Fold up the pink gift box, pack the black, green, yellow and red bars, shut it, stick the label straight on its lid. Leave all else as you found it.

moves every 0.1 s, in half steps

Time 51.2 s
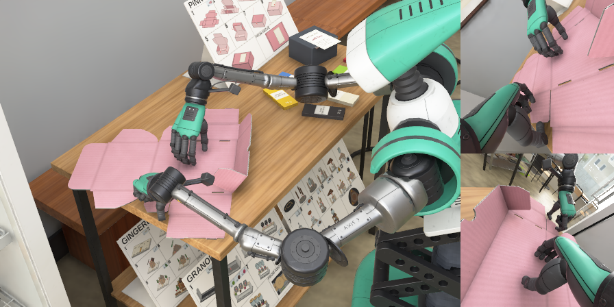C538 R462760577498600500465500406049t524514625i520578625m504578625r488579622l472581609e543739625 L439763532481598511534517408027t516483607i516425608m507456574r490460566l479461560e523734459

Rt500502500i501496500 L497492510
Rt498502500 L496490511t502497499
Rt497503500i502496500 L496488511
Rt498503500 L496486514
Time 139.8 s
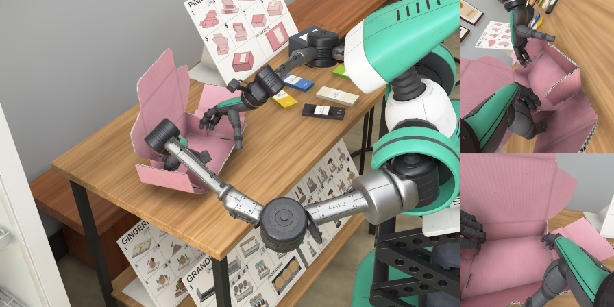C538 R479752582470588464436509576096t515470613i523622614m502626613r488618615l471615594e554726651 L449751551470595510468500405029t516476624i521431625m504431625r488431622l473428609e514728476

Lt500498500i500502500r500504500l500504500
Lt500492498i500505499m500503500r500505500l500506500
Lt500497500i500503500m500504500r500505500l500504500
Lt499498501i500503501m500504501r500506500l500505500
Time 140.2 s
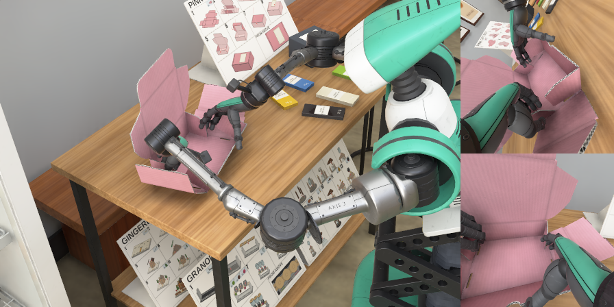C538 R479752582470588464436509576096t515470613i524622614m502626613r488618615l471615594e554726651 L449751551470595510468500405021t516471623i521435625m504433625r488435622l473433609e514728476

Li500502501m500504501r500506500l500505500
Lt500497501i500505500m500505500r500506500
Lt500495500i500506500m500506500r500506500l500504500
Lt500494500i500506500m500506500r500506500l500504500
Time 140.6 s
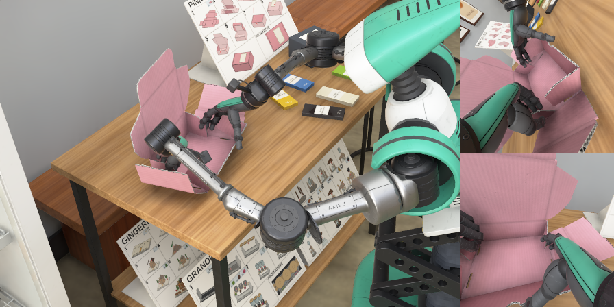C538 R479752582470588464436509576096t515470613i524622614m502626613r488618615l471615594e554726651 L449751551470595510468500405015t515470625i521439626m504439626r488442622l473438609e514728476

Lt500494500i500506500m500506500r500506499l500504500
Lt500495500i500506500m500506500r500502499l500504500
Lt500499500i500506500m500506500l500504500
Lt501492497i500504498m500502498r500503499l500506500
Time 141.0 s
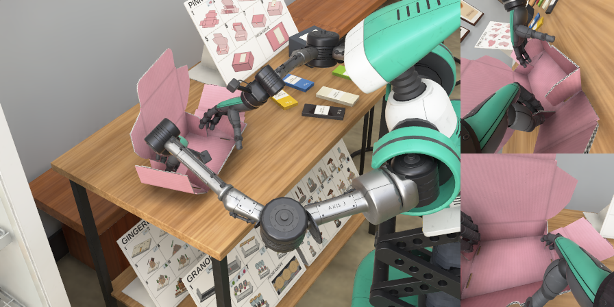C538 R479752582470588464436509576096t515470613i524622614m502626613r488618615l471615594e554726651 L449751552470595510468500405002t515464625i521447626m504447626r487445622l473444609e514728476

Lt502483494i499507496m501502497
Lt503477491i499508495m501504497r501504498
Li499509495r501505498
Lt502481492i500512495m500506497
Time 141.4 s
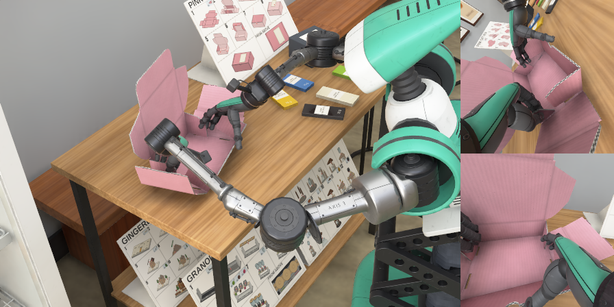C538 R479752582469588464436509576096t515470613i524623614m502626613r488618615l471615594e554726651 L449751552470595510468500405000t516460624i520447625m505446625r487446622l472448609e514728476

hold
hold
R504500502505494491500 Lt501481492i498512495
R508496507513486482500
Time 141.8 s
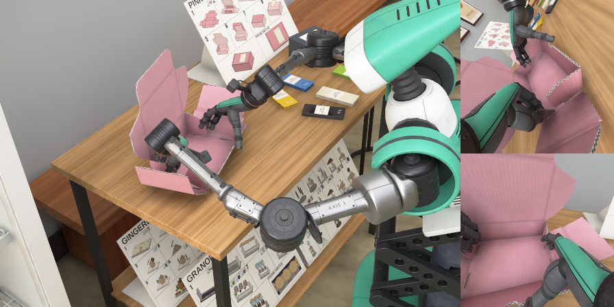C538 R479752582472590466435509575096t515470613i523623614m502626613r488618615l471615594e554725651 L449751552470595510468500405000t516460624i522448625m504447625r487447622l473448609e514728476

R509494505517484479500i498500500l500499501
R509492505516484482500i498501499m501498500r500507495l499505495
R511488507516482485500
R510484510514482492500t500498498i499503497m501501498r500507495
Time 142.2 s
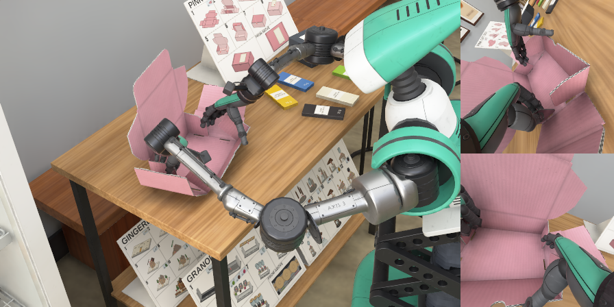C538 R482751584489596475427509567096t515470613i522623613m503624613r488623611l471618592e552721649 L448751551470595510468500405000t516460624i522448625m504447625r487447622l473448609e514728476

R510476512508482504500i499503497m502502499l500504496
R509470518502482516500t500498497i499504496m502503498r500503498e530490535
R503476523492480519500t500498497i499504496m502504497r500503497l499504495e542500546
R498488527487478516500t500498497m500503497r500503497l499503496
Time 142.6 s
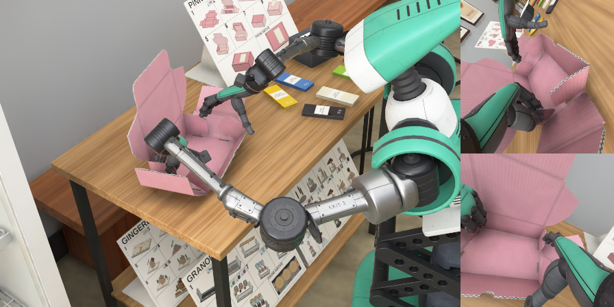C538 R483745588484595475418502557096t515467609i521627609m505628611r488627608l471621588e558720656 L449751551471595510468500405000t516460624i522448625m504447624r487448622l473448609e514728476

R492498529484478515500t500497497i500503498m499503497r500503496l499504495
R490498529484480515500l499503496 Lm500504498
R495502519489488509500l499503496
Rr500501500
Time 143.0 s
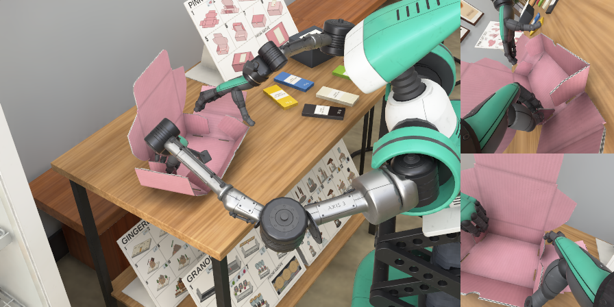C538 R481745593480591463411499545096t515464606i521630607m504631608r488630604l470623586e567724664 L449751552471595510468500405000t516460624i522447625m504447624r487448622l473448609e514728476

hold
hold
hold
hold
R500498500
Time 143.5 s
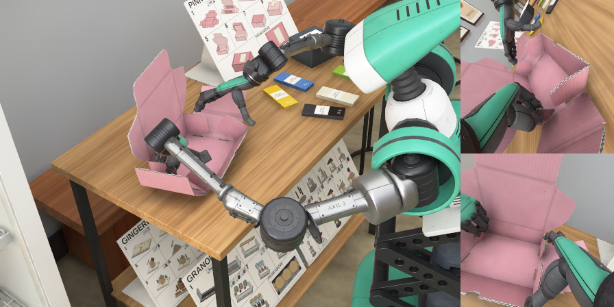C538 R481745593480590462411499545096t515464606i521630607m504631608r488631604l470623586e567724664 L449751551471595510468500405000t516460624i522447625m504447624r487448622l473448609e514728476

R503494500
R504494499 Lt500482492i498513494r501504498
hold
hold
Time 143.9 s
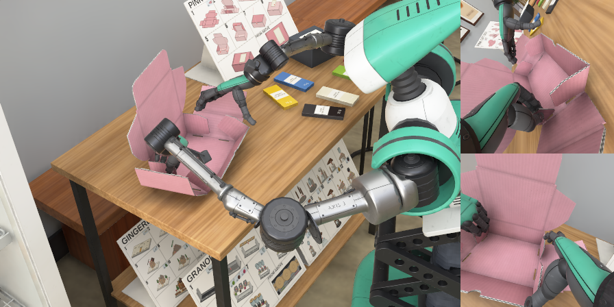C538 R482744593480590462411499545096t515464606i521630607m504631608r488631604l470623586e567724664 L449751552471595510468500405000t515460623i520448625m504447624r488448621l473448609e514728476

R500502500
R495514497496502501500
R491526492491504502500
R494530492491504502500
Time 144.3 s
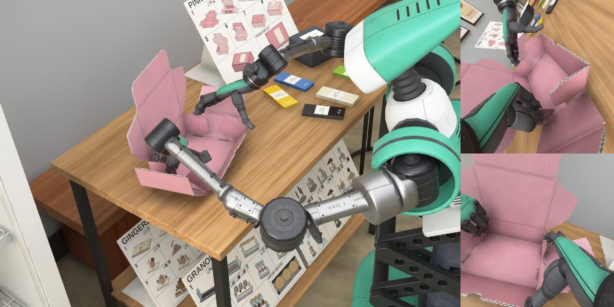C538 R481748592479589459411500547096t515464606i521630607m504631608r488631604l470623586e567726664 L449751552471595510468500405000t515460623i520448625m504447624r488448621l473448609e514728476

R496524495
R499522498499500498500
R500522500
R500516500m501499501
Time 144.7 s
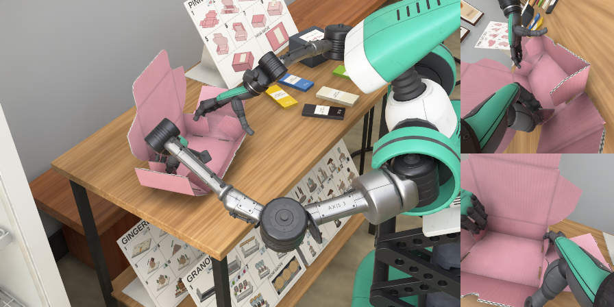C538 R481751591478588458412500547096t515464606i523630607m503632607r488631604l470623586e568728664 L449751551471595510468500405000t515460623i520448625m504447624r488448621l473448609e514728476

Rm502498502
Rm502497502
Ri497499500
R497506500498502497500t500503503i497497502m502494504r500497503l500500501
R492504496498512497500t500504503m501497502r500496503
R487502493498524497500t500512509i498494504m501494503r500494505l501497503e474494480 Lt500482493m501503499r500503498
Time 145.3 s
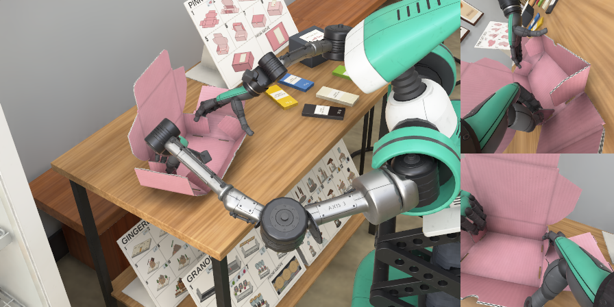C538 R480752591478588458412501548096t515463606i523628608m503631608r488629606l470623586e567728663 L449751551471595510468500405000t515460623i520448625m504447624r488448621l473448609e514728476

R485500491498526497500t501521513i498489506m501492504e470492478
R485498494498522497500t501526515i498488506m501491504
R485500497499520496500t501522512i498493503l500499501 Lr500501500
R484500500500518497500t502515509i499499501r500498501l501499502
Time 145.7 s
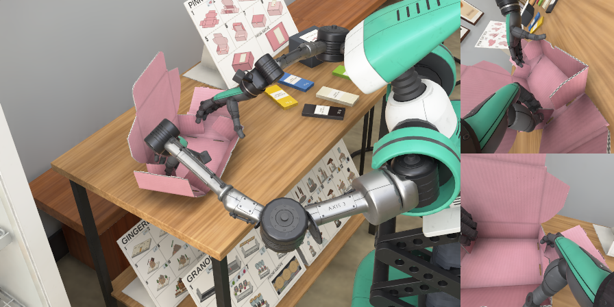C538 R478750590474588461422505562096t513473612i522615615m504623612r488624610l471620589e561726659 L448751551470595510469500405000t515461624i520447625m505449624r488451620l473448609e514728476

R486500501499518498500t502508505i499504499m500501501 Lm499500500
R486500501499518498500t502501501i499507497m500503500
Rt501495498m500501501r500498502l500498502
Rt501495498i499504499m501499502r500497502
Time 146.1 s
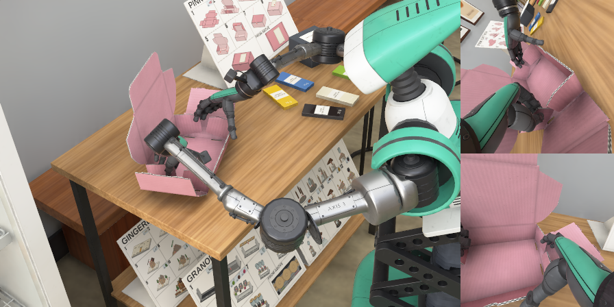C538 R475750590472588462428507569096t514477616i521618615m503625612r488623611l471619591e558726656 L448751551470595510469500405000t515461624i520447625m504448624r488450620l473448609e514728476

R498500501l500498502
R500500500500502500500t500501500i500501500m501497502r500498502
R500500500t500503502i500499501m501496503r500497502l501497503
Rt500505503i499498501m501495503r499497502 L500502500500500500500t500484494i501511495
